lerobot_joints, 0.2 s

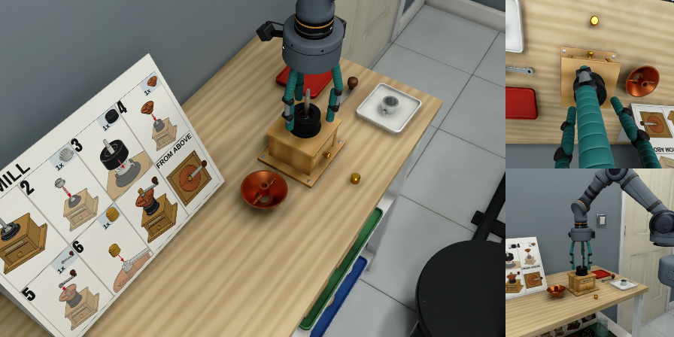R joints -25 -1 36 100 -14 52 143, 543 236 127, -1 -1 -100, -76 65 0, 78. Torso joints 777. Camera 220 864 864, 35 -49 -80, -82 -58 -1
{"j1.pos": -25.4, "j2.pos": -1.0, "j3.pos": 36.0, "j4.pos": 100.2, "j5.pos": -13.8, "j6.pos": 52.0, "j7.pos": 143.2, "grip.pos": 61, "t1.pos": 777.3}

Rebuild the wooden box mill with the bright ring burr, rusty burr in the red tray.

{"j1.pos": -25.5, "j2.pos": -0.9, "j3.pos": 36.9, "j4.pos": 101.1, "j5.pos": -13.2, "j6.pos": 49.3, "j7.pos": 143.6, "grip.pos": 61, "t1.pos": 777.3}
